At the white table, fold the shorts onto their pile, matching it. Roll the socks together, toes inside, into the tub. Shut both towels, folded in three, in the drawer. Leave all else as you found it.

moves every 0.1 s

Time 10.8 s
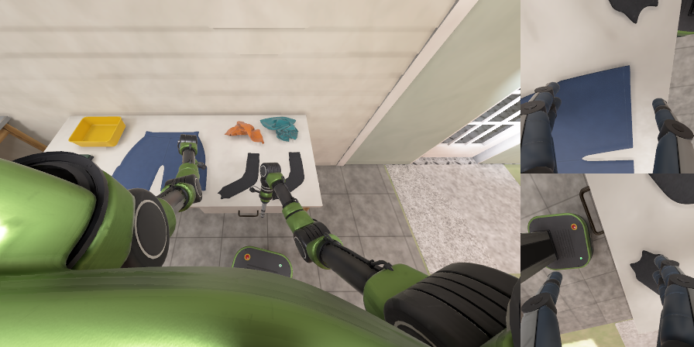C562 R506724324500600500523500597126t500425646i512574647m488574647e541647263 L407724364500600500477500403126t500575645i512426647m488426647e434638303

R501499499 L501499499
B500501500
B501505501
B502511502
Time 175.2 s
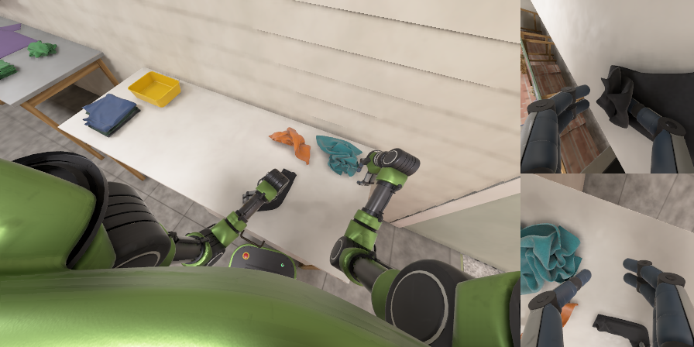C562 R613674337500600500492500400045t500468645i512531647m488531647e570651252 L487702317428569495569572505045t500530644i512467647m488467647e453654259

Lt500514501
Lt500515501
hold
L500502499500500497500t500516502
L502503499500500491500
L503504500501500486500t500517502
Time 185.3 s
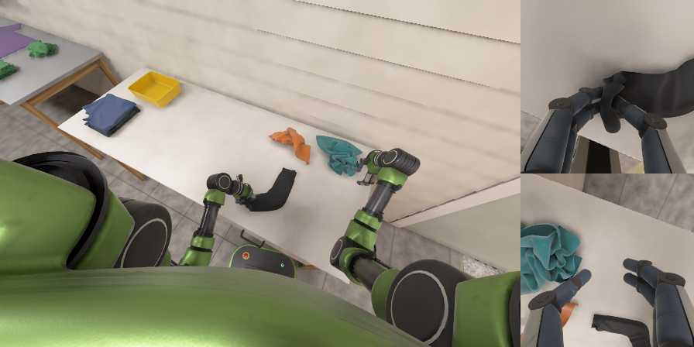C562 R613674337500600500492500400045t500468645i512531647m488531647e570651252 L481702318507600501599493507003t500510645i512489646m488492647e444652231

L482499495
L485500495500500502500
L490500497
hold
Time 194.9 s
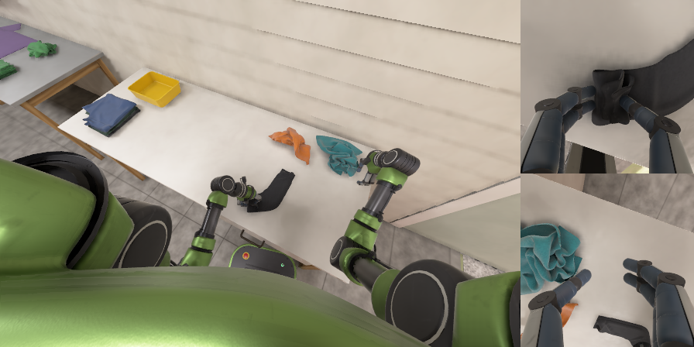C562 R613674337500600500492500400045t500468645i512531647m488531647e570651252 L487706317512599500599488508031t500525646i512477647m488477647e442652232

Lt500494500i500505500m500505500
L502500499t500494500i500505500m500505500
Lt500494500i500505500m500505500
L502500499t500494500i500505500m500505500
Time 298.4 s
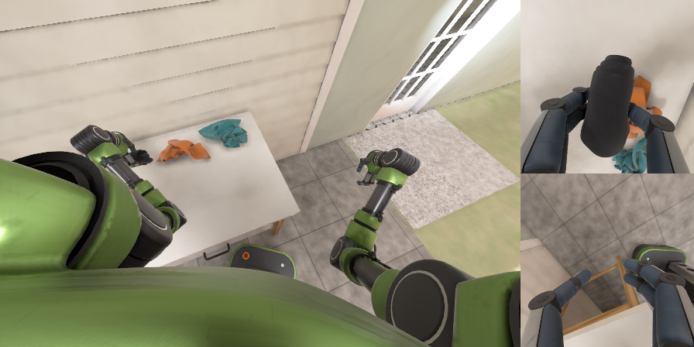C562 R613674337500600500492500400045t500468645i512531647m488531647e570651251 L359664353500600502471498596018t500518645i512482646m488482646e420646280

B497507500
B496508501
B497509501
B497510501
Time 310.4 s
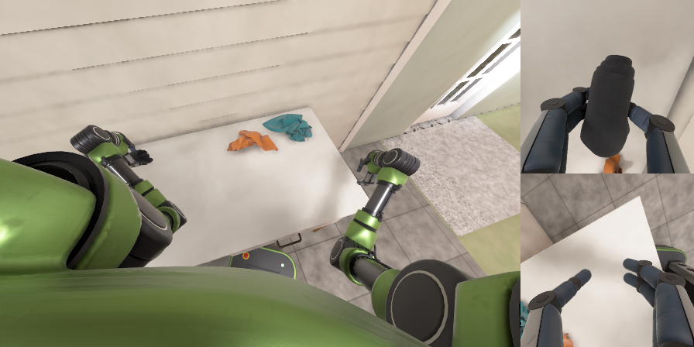C562 R614674337500600500492500400045t500468645i512531647m488531647e571651251 L359664353500600502471498596018t500518645i512482646m488482646e421646280

B495513502
B495513502
B495514502
B494515501
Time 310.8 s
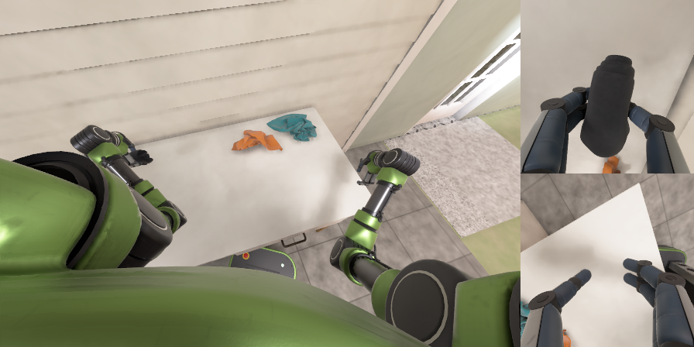C562 R614674337500600500492500400045t500468645i512531647m488531647e571651251 L359664353500600502471498596018t500518645i512482646m488482646e420646280

B494515501
B494514502
B494515502
B494515502
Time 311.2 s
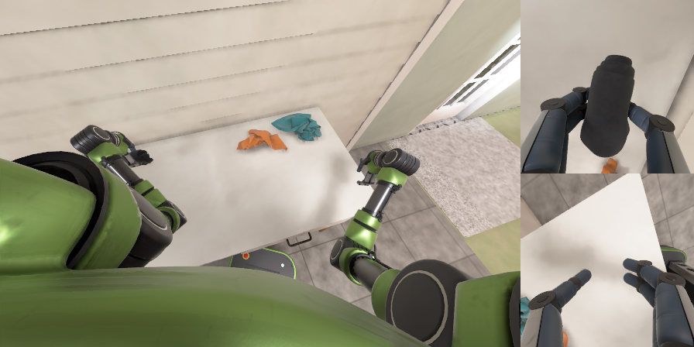C562 R614674337500600500492500400045t500468645i512531647m488531647e571651251 L359664353500600502471498596018t500518645i512482646m488482646e421646280

B494516502
B494516502
B494516502
B494516502
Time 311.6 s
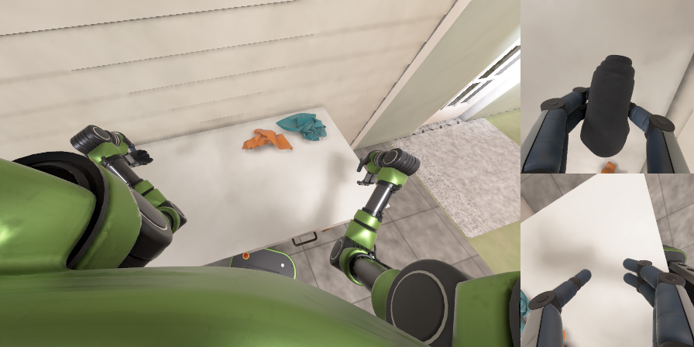C562 R614674337500600500492500400045t500468645i512531647m488531647e571651251 L359664353500600502471498596018t500518645i512482646m488482646e421646280

B493517502
B493517502
B493517502
B494517502
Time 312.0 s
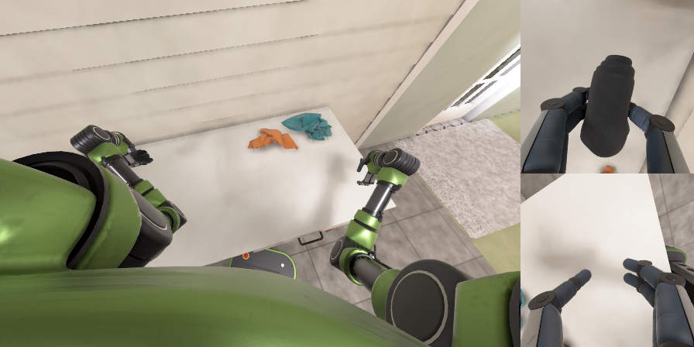C562 R614674337500600500492500400045t500468645i512531647m488531647e570651251 L359664353500600502471498596018t500518645i512482646m488482646e420646280

B494517502
B493517502
B493517502
B493518502
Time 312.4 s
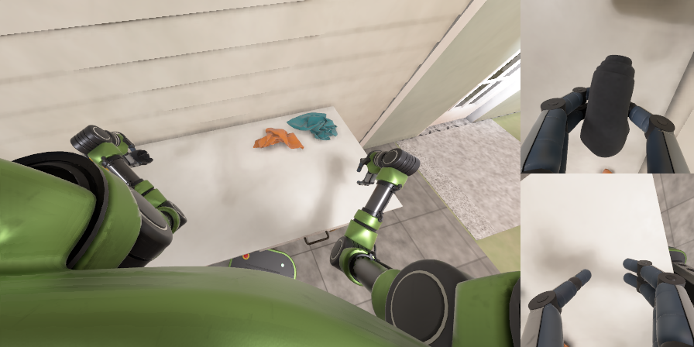C562 R614674337500600500492500400045t500468645i512531647m488531647e570651251 L359664353500600502471498596018t500518645i512482646m488482646e420646280

B493518502
B493518502
B493518502
B493518503
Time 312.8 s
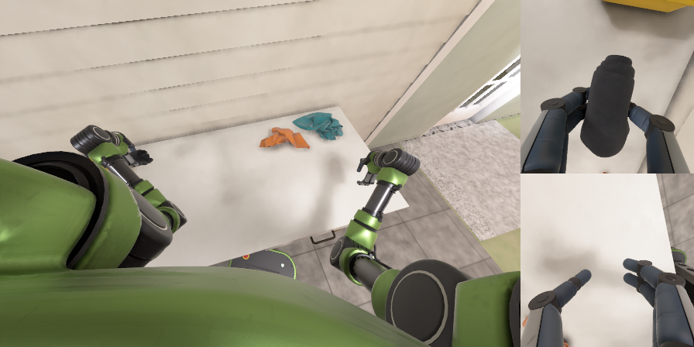C562 R614674337500600500492500400045t500468645i512531647m488531647e571651251 L359664353500600502471498596018t500518645i512482646m488482646e421646280

B493518502
B493517502
B493517502
B493518503
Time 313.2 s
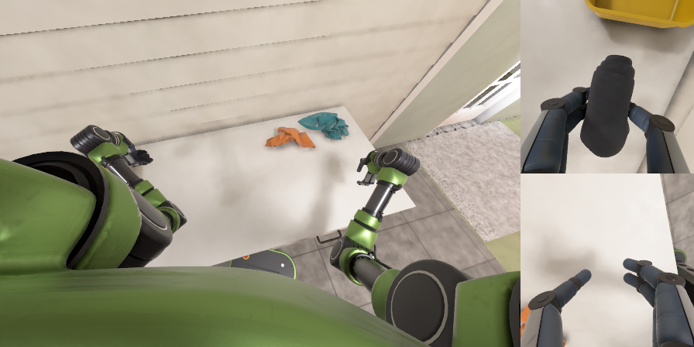C562 R614674337500600500492500400045t500468645i512531647m488531647e571651251 L359664353500600502471498596018t500518645i512483646m488482646e421646280

B493518502
B493518502
B494517502
B494517502
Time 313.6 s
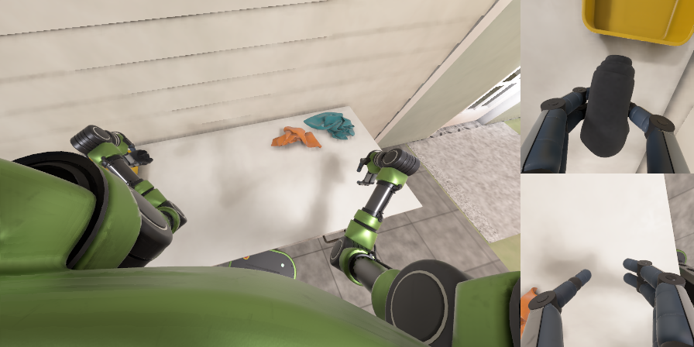C562 R614674337500600500492500400045t500468645i512531647m488531647e571651251 L359664353500600502471498596018t500518645i512483646m488482646e421646281

B493517502
B493517502
B493517502
B494517502
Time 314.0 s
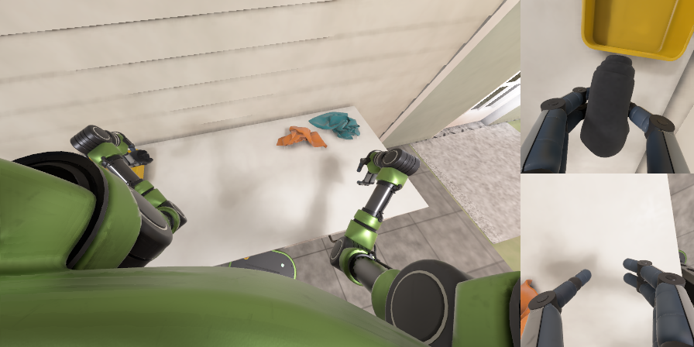C562 R614674337500600500492500400045t500468645i512531647m488531647e571651251 L359664353500600502471498596018t500518645i512483646m488482646e421646281

B494517502
B494516502
B493516502
B494516502
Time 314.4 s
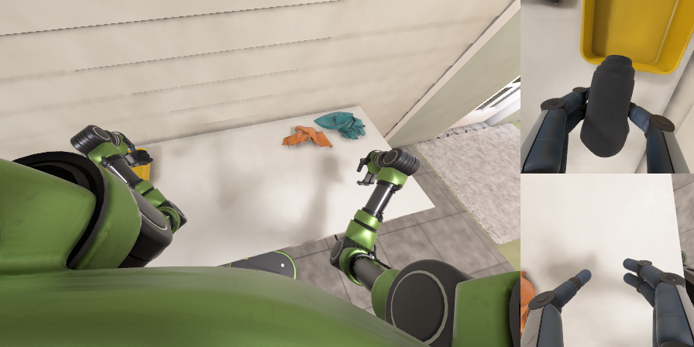C562 R614674337500600500492500400045t500468645i512531647m488531647e571650251 L359664353500600502471498596018t500518645i512483646m488482646e421646280

L501498498500500500500 B494516502
L500499499 B494515502
B494515502
B494515502
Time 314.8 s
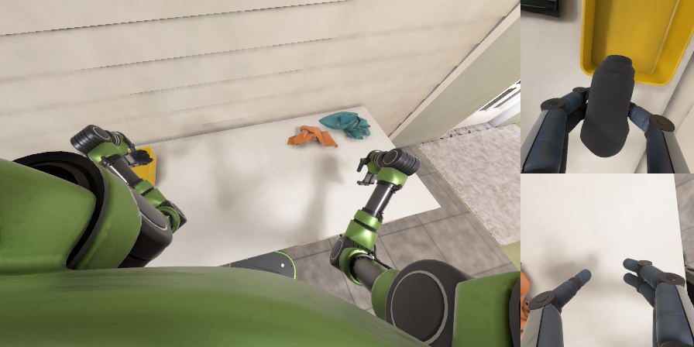C562 R614674337500600500492500400045t500468645i512531647m488531647e571651251 L359664353500600502471498596018t500518645i512483646m488482646e421646281

B494514501
B494514501
B495514502
B495514502
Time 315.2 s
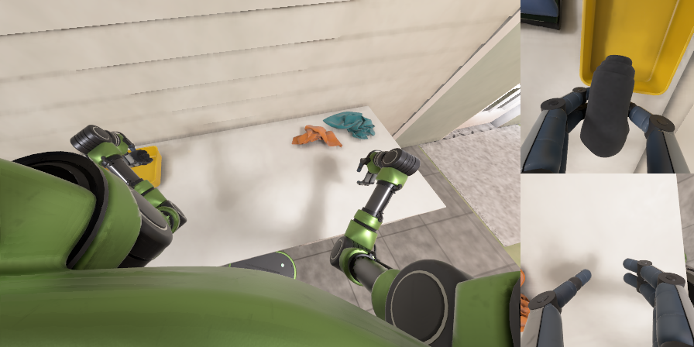C562 R614674337500600500492500400045t500468645i512531647m488531647e571651252 L359664353500600502471498596018t500518645i512483646m488482646e420646281

B495513502
B495512501
B495512501
B496512501
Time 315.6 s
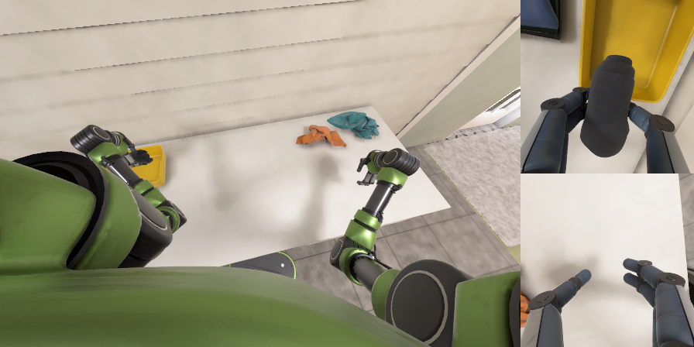C562 R614674337500600500492500400045t500468645i512531647m488531647e571651251 L359664353500600502471498596018t500518645i512483646m488482646e420646281

B496512502
B496511502
B496510501
B496510501
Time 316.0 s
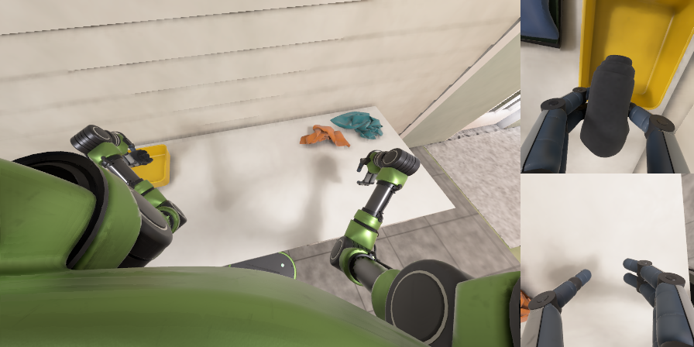C562 R614674337500600500492500400045t500468645i512531647m488531647e570651251 L359664353500600502471498596018t500518645i512483646m488482646e420646280

B496510501
B496509501
B497508501
B497508501
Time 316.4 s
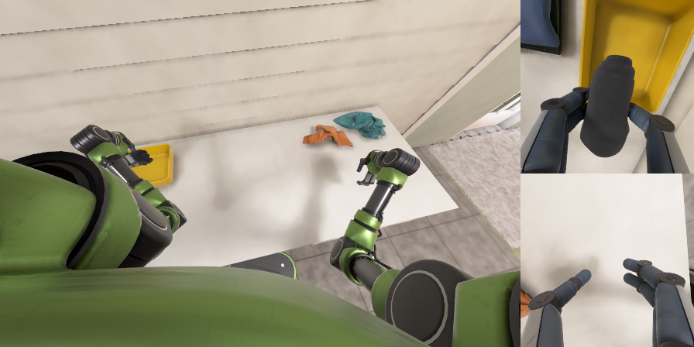C562 R614674337500600500492500400045t500468645i512531647m488531647e571651251 L359664353500600502471498596018t500518645i512483646m488482646e420646281

B497508501
B497507501
B497507501
B497506501
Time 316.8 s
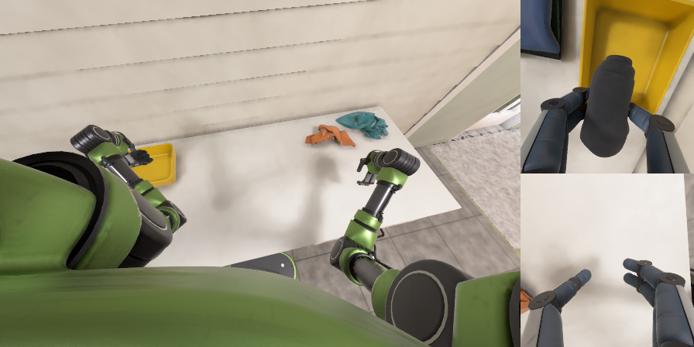C562 R614674337500600500492500400045t500468645i512531647m488531647e571651251 L359664353500600502471498596018t500518645i512483646m488482646e420646280

B498506501
B498505500
B498505500
B498504500
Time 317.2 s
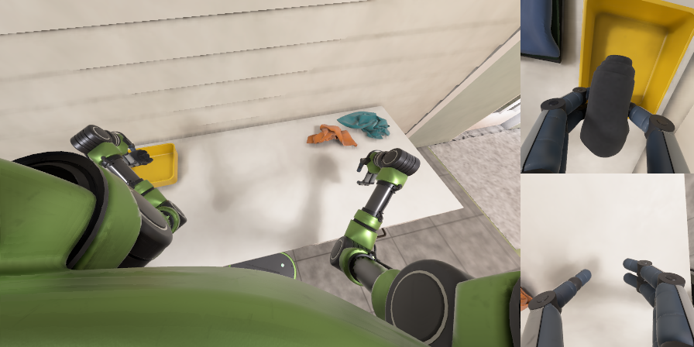C562 R614674337500600500492500400045t500468645i512531647m488531647e570651251 L359664353500600502471498596018t500518645i512483646m488482646e420646280

B499503501
B499503501
hold
B499502500
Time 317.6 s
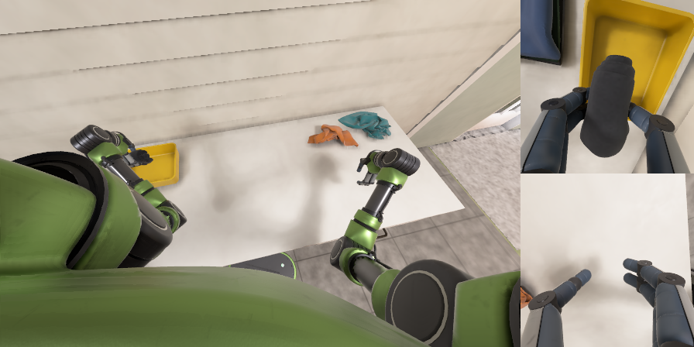C562 R614674337500600500492500400045t500468645i512531647m488531647e570651251 L359664353500600502471498596018t500518645i512483646m488482646e420646280

hold
hold
hold
hold
hold
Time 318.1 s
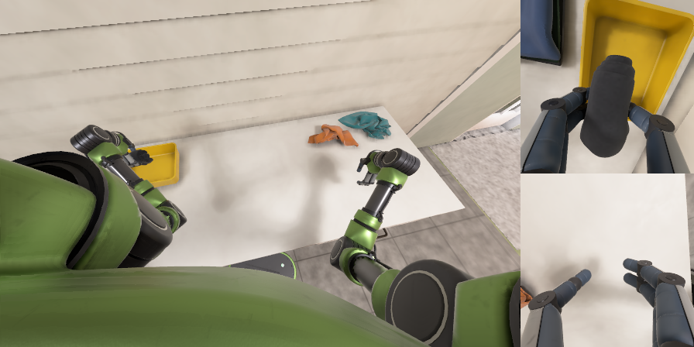C562 R614674337500600500492500400045t500468645i512531647m488531647e570651251 L359664353500600502471498596018t500518645i512483646m488482646e420646280

hold
hold
L498503502
L496508507
L494516512500501500500
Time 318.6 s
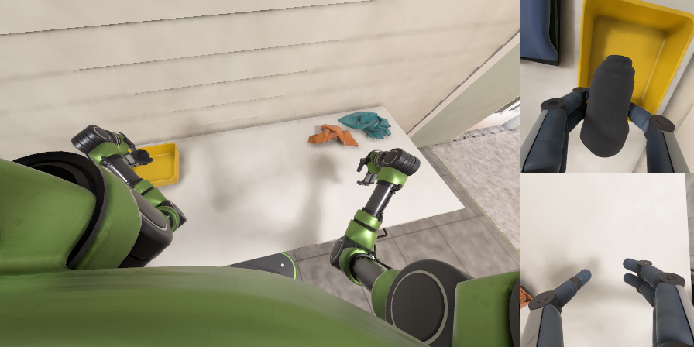C562 R614674337500600500492500400045t500468645i512531647m488531647e570651251 L358666355500600502471498596018t500518645i512483646m488482646e419646281

L492522516
L491527517500502501500
L492530515500502501500
L494532512
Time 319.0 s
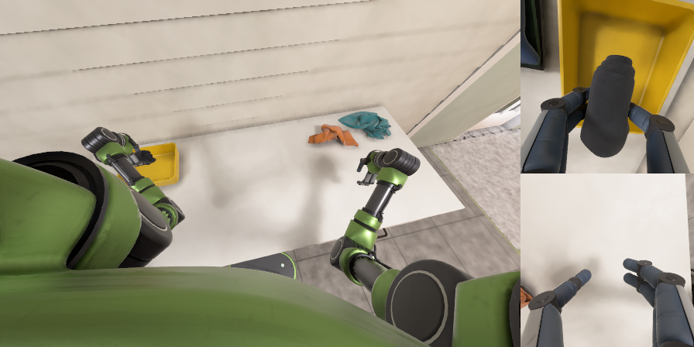C562 R614674337500600500492500400045t500468645i512531647m488531647e570651251 L356675360500600501473499596018t500518645i512483646m488482646e418645283

L495534508
L497535506
L498535504
L499535502
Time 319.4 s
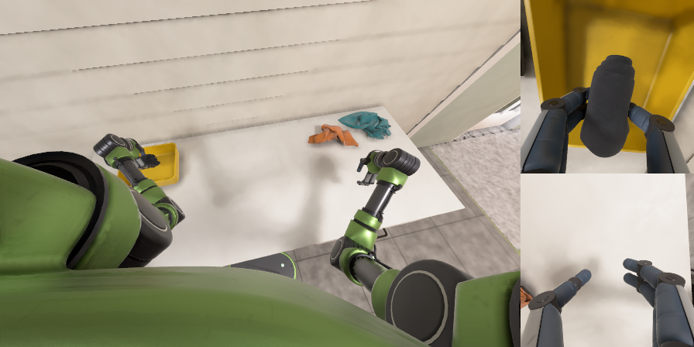C562 R614674337500600500492500400045t500468645i512531647m488531647e570651251 L354687363500600501473499596018t500518645i512483646m488482646e418644283

L499535501
L500535500
L500534499
L501529499
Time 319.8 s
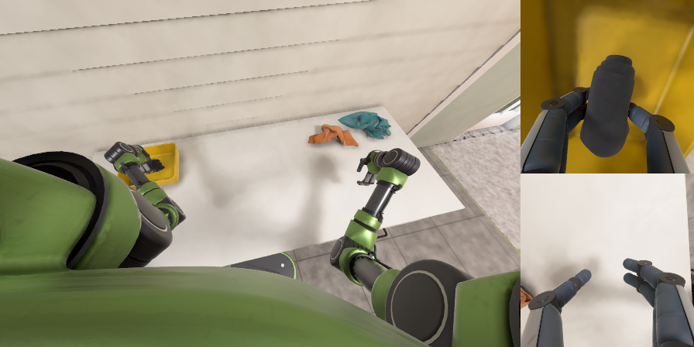C562 R614674337500600500492500400045t500468645i512531647m488531647e570651251 L354698363500600501473499596018t500518645i512483646m488482646e419645283

L500523499
L500513499
hold
hold
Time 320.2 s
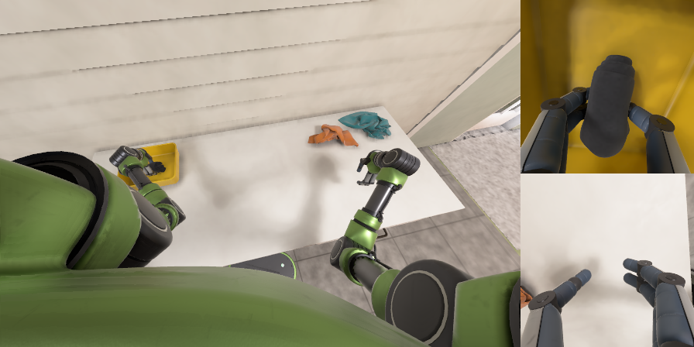C562 R614674337500600500492500400045t500468645i512531647m488531647e570651251 L354704363499600502473498596018t500518645i512483646m488482646e419645283

hold
L501500499501501500500
L501501499t500506501i500494501m500494501
L501502499t500523502i500478502m500478502
Lt500533501i500469501m500469501
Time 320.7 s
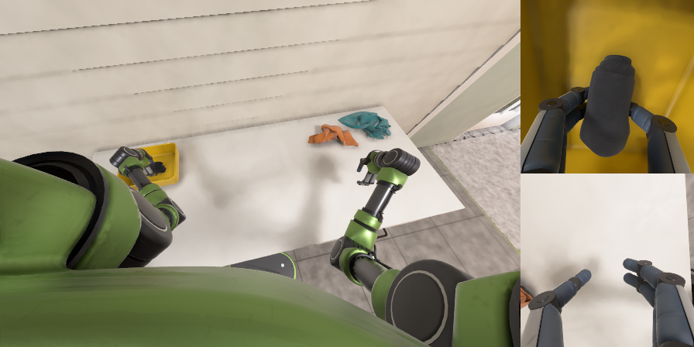C562 R614674337500600500492500400045t500468645i512531647m488531647e570651251 L354704363499600502474498597032t500525646i512476647m488476647e419645283

L500501498t500531499i500472499m500471499
Lt500518498m500483498
L500499499t500507499i500492499
Lt500501500
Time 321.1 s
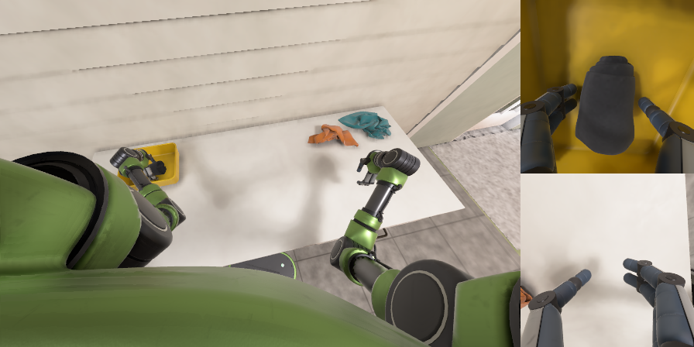C562 R614674337500600500492500400045t500468645i512531647m488531647e570651251 L354705363499600502474498597088t500554645i512449647m488448646e419645283

Lm500499500
hold
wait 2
L501498499
hold
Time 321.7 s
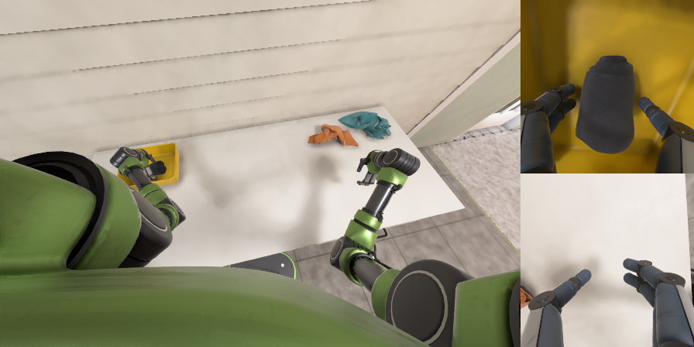C562 R614674337500600500492500400045t500468645i512531647m488531647e570651251 L354705363499600502474498597088t500553645i512448647m488448646e419645283

hold
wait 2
L500498498
L500495498
L500493499
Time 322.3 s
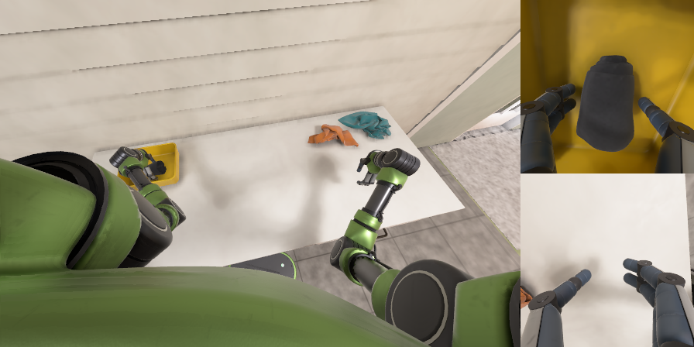C562 R614674337500600500492500400045t500468645i512531647m488531647e570651251 L354704363499600502474498597088t500553645i512448647m488448646e419645282

L500491499
L501490499
L501486499
L501482499
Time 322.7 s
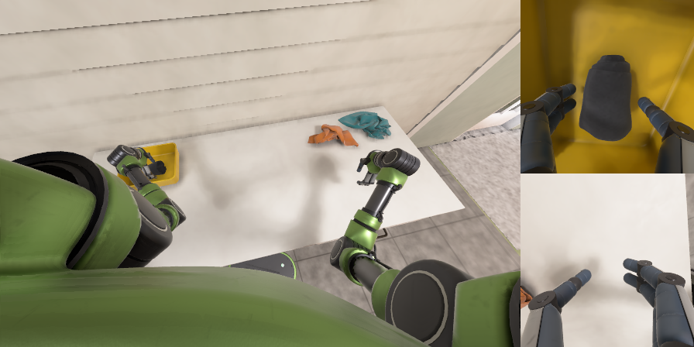C562 R614674337500600500492500400045t500468645i512531647m488531647e570651251 L354701363499600502474497597088t500553645i512448647m488448646e419645282

L500474499
L500466499
L501461498
L502460497
